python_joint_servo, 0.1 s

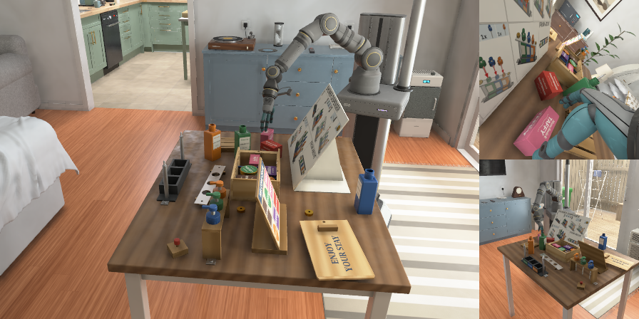R joints 54 49 15 86 41 29 -89, 510 -297 86, 0 0 -100, 99 15 0, 81, tips 13 -10 103, 17 89 104, 3 90 105. Torso joints 577. Base. Camera 1936 325 692, -79 -42 -44, -47 88 1
arm.servo_j([0.949, 0.857, 0.267, 1.506, 0.712, 0.498, -1.549])
arm.gripper.move(0.081)
arm.move_thumb(0.013, -0.010, 0.103)
arm.move_index(0.017, 0.089, 0.104)
arm.move_middle(0.003, 0.090, 0.105)
torso.move(0.577)
base.move(0.000, 0.000, 0.000)

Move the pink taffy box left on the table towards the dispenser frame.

arm.servo_j([0.952, 0.890, 0.275, 1.505, 0.722, 0.463, -1.561])
arm.move_thumb(0.012, -0.011, 0.103)
